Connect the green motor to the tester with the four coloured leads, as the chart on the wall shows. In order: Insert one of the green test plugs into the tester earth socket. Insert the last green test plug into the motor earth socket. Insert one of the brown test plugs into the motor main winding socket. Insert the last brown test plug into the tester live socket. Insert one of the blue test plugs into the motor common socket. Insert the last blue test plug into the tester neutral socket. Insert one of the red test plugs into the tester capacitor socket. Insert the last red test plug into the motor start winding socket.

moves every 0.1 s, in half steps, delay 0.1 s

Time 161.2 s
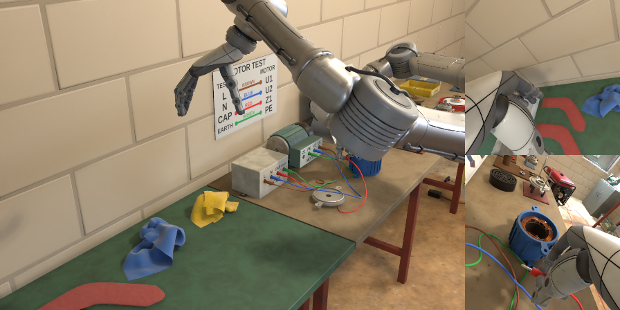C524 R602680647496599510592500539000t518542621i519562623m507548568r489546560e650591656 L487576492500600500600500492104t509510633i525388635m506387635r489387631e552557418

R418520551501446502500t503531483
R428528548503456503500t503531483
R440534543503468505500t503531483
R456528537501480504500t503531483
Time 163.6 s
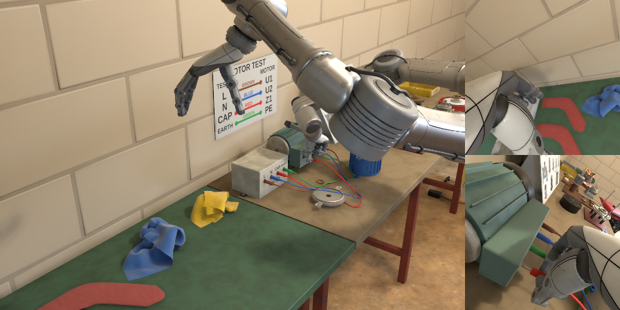C524 R575689665491599508566500575000t518542621i519562623m507548568r489546560e637596649 L487576492500600500600500492104t509510633i525388635m506387635r489387631e552557418

R496498507t502530483
R496498505t502530483
R499498504t502530483
Rt502530483
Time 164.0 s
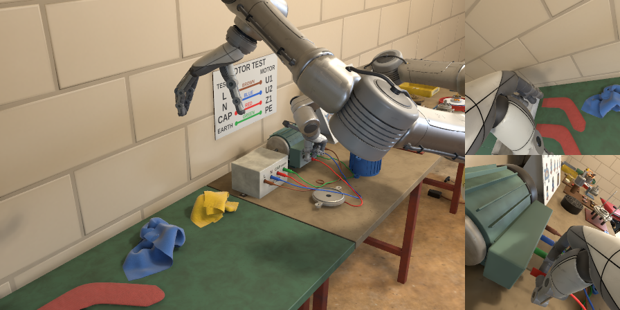C524 R574689666491599508565500576000t518542621i519562623m507548568r489546560e636596648 L487576492500600500600500492104t509510633i525388635m506387635r489387631e552557418

Rt502530483
Rt502530483
R499498504t502530483
R496498505t502530483
R493498508t502530483
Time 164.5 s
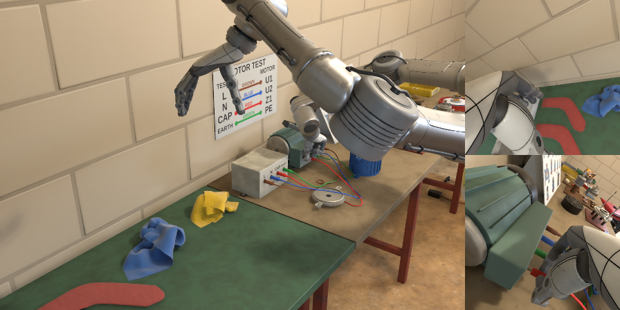C524 R573689666491599508565500576000t518542621i519562623m507548568r489546560e636596648 L487576492500600500600500492104t509510633i525388635m506387635r489387631e552557418

R491498508t502530483
R491498508t502530483
R491498510t502530483
R490498512t502530484
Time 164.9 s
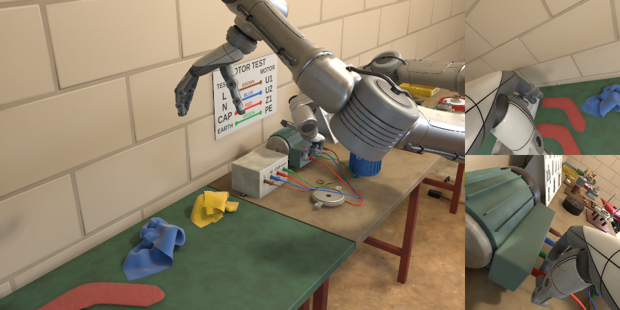C524 R572689667491599508566500576000t518542621i519562623m507548568r489546560e635597647 L488576492500600500600500492104t509510633i525388635m506387635r489387631e552557418

R488498513t501530484
R488498513t501530483
R491498510t501530483
R493496508t504531482i507470478
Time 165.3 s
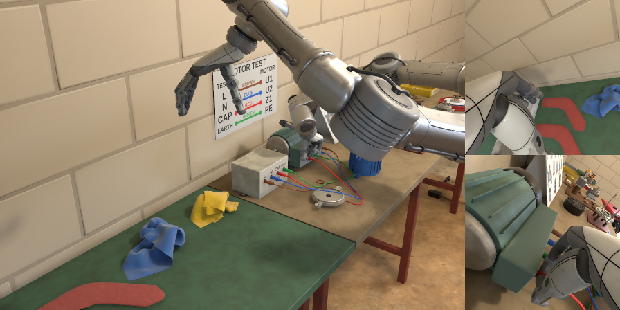C524 R571689668491599508566500575000t518542621i519562623m507548568r489546560e634598647 L488576492500600500600500492104t509510633i525388635m506387635r489387631e552557419

R498496506t504531482
R501498502t504531482
R502496501t504531482
R504496499t504531482
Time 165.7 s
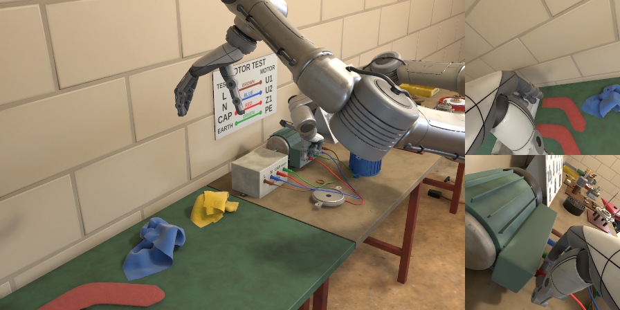C524 R571689668491599508565500576000t518542621i519562623m507548568r489546560e634598647 L487576492500600500600500492104t509510633i525388635m506387635r489387631e552557419

Rt504531482
Rt504531482
Rt504531482
Rt504531482
